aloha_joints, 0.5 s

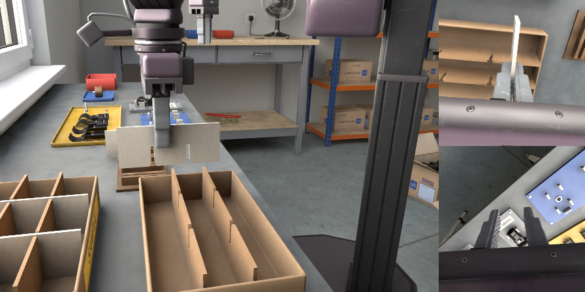R joints 147 -9 -141 102 -19 44 -157, 442 28 232, -1 0 -100, 0 100 0, 30. L joints 6 127 -64 95 -32 32 -55, 208 670 133, 0 1 -100, 59 -81 -1, 3. Torso joints 685. Base. Camera -74 1130 298, 37 -88 -31, -92 -39 1
[0.109, 2.215, -1.121, 1.660, -0.555, 0.555, -0.964, 0.03, 2.561, -0.157, -2.465, 1.784, -0.337, 0.775, -2.732, 0.27, 0.685, 0.000, 0.000, 0.000]

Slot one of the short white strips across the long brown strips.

[0.155, 2.142, -1.396, 1.423, -0.399, 0.689, -1.106, 0.00, 2.560, -0.157, -2.466, 1.784, -0.336, 0.774, -2.732, 0.27, 0.686, 0.000, 0.000, 0.000]
